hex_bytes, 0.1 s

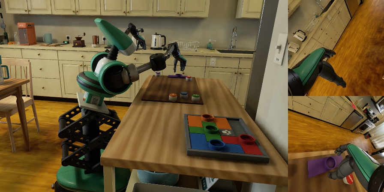R 288 354 1742, 0 100 -1, 75 0 66, 72, tips 15 3 125, 24 90 126, 6 90 126, -10 40 66, -22 39 59. L -23 227 2046, 0 100 0, -66 0 -75, 96, tips 15 12 123, 21 -106 124, 4 -106 125, -12 -107 122, -28 -104 102. Base. Camera 1284, 1 32 95, 100 -2 0

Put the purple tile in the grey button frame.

7EB81685E8008008003E6800800800800800800800800800800800800800800800800800800800800800000800800800800800800800800800800800800800800800800800800
